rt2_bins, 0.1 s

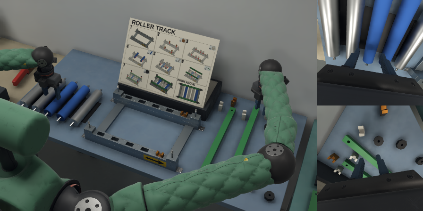R 902 -525 108, 0 0 -100, -53 -85 0, 34. L 622 344 88, 0 0 -100, 1 -100 0, 57. Base. Camera -390 -682 1322, 65 32 -69, 43 -90 -1

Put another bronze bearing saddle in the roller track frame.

0 136 111 123 128 128 119 176 128 128 128 128 128 128 123 128 128 128
